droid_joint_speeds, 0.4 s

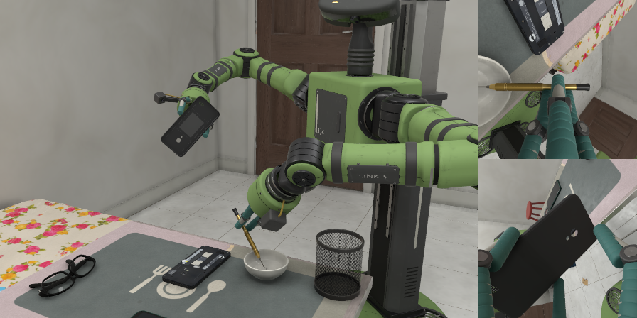R joints 130 66 -132 122 -19 21 -25, 473 -97 208, 35 86 -36, 61 -50 -61, 86. L joints 92 85 -97 120 120 -51 72, 422 219 81, 23 -67 -70, 67 -41 61, 12. Torso joints 391. Camera 683 1007 446, -29 -92 -27, -95 30 0

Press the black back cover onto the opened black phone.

[0.00, 0.00, 0.00, 0.00, 0.00, 0.00, 0.00, 0.18, 0.10, -0.02, 0.12, 0.01, 0.03, -0.14, 0.15, 0.93, 0.000]
